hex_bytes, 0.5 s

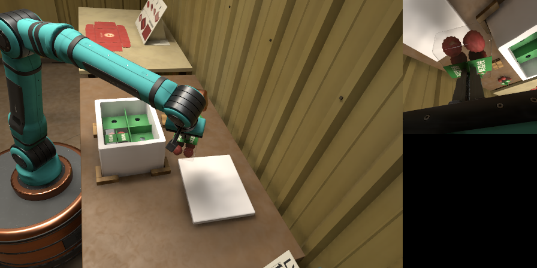R 36 566 638, 8 87 49, -99 1 16, 3. Base. Camera 810, 10 65 75, 99 -15 0

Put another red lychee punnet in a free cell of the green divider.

554CB78A85CB808446FEE800800800
